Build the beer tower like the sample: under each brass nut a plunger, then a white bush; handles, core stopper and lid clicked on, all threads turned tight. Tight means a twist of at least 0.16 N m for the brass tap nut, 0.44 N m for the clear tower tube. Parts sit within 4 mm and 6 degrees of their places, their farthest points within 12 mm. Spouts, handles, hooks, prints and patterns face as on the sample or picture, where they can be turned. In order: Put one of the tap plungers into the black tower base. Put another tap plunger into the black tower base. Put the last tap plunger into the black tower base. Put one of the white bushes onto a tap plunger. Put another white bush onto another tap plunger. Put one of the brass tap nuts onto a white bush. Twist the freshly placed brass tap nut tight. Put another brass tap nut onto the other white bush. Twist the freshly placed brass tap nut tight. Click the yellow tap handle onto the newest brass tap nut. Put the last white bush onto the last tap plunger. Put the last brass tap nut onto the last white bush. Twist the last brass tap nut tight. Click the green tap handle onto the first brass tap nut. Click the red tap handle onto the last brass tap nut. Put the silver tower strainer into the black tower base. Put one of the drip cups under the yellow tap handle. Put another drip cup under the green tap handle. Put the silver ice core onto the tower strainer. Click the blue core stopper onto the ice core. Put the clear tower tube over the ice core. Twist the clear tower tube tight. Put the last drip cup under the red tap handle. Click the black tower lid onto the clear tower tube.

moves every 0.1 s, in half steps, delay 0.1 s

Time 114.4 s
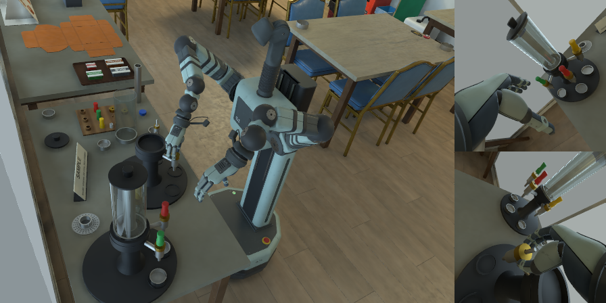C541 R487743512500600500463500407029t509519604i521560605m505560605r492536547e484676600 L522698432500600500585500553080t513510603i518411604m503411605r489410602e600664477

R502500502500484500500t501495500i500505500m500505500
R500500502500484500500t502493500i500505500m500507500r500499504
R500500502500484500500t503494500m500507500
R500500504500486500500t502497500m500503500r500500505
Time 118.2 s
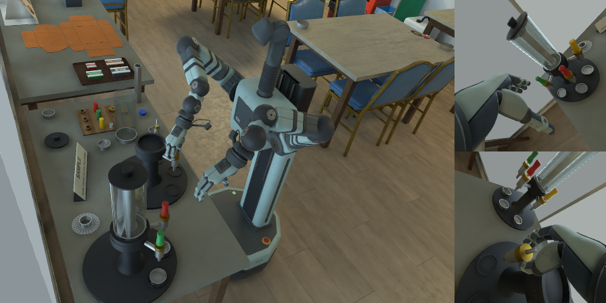C541 R487744512500600500450500413032t506517604i522561605m505562605r492535548e487674597 L522698432500600500585500553080t513510603i518411604m503411605r489410602e599664477

R502498502500480500500t506495500i498506500m500506500
R500498502500482500500i499502500m500501500r500499505
R500498504498488500500t502500501
Rr500500503
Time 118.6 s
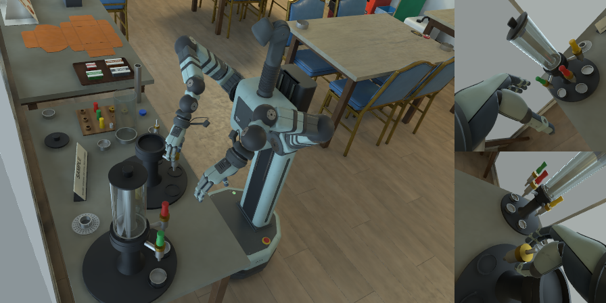C541 R487744512500600500461500408042t511512604i520567605m505567605r492533554e485675599 L522698432500600500585500553080t513510603i518411604m503411605r489410602e600664477

R502498502500498500500
Rt501502500i500498500m500499500
Rt501506500i500495500m500495500
Rt501509500i500492500m500492500
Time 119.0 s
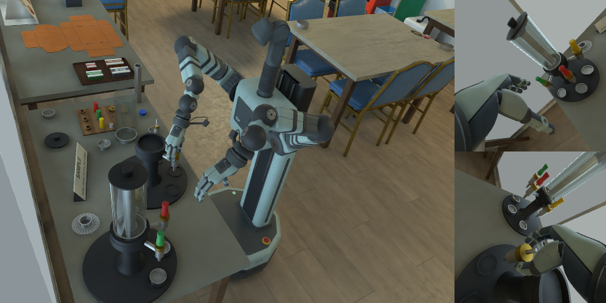C541 R488744512500600500462500407039t512514605i520565605m505565605r492534556e485675599 L522698432500600500585500553080t513510603i518411604m503411605r489410602e599664477

Rt501510500i500490500m500490500
Rt500504499i500498500m500499500
Rt501512497i499496499m500496498r499500498
Rt502522493i498491497m500492496
Rt502527491i498488497m500488496r500500497
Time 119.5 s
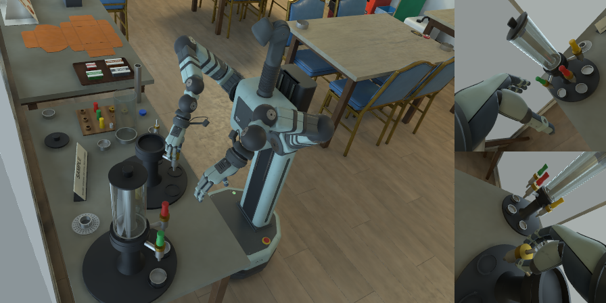C541 R488744512500600500462500407028t513519604i520559605m505560605r492534555e485675599 L522698432500600500585500553080t513510603i518411604m503411605r489410602e599664477

R500498502500504500500t502525491m500489496
R500498502500516500500t502527491i499486496m500487496r500500498e503502488
R500500502498530500500r500500498
R500500502498536500500t502526491r500500498
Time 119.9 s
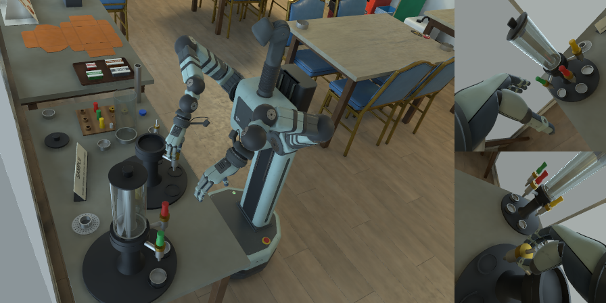C541 R488743512500600500455500411026t512521604i520558605m505559605r492534552e486675597 L522698432500600500585500553080t513510603i518411604m503411605r489410602e599664477

R500500502500538500500
R500502502500540500500t506526490m499487495r500500498
R498502504500540500500
R498502506500540500500t511526491i497489497m499486495r500501498
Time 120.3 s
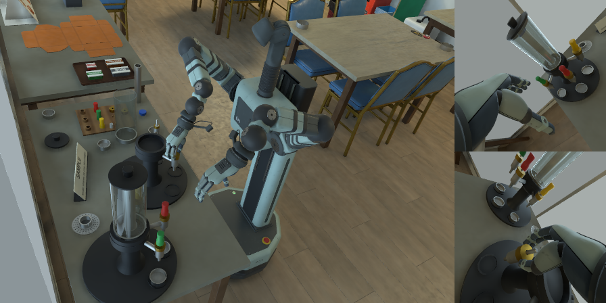C541 R488743512500600500433500426025t506521603i521556605m506560605r492534550e491672591 L522698432500600500585500553080t513510603i518411604m503411605r489410602e599664477

R500502504502536500500
R502502504502524500500t513526491r500501498
Rt515527491
hold
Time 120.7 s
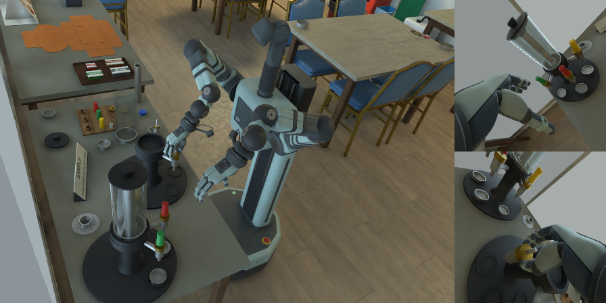C541 R488743512499600499419499441024t505521603i521556605m506559604r492535548e495671586 L522698432500600500585500553080t513510603i518411604m503411605r489410602e599664477

Rt516527490r500501499
Rt512521494i497491498m499490497
Rt504507499i499497499m500497499
Rt499500500i500499500m500501500r500499501
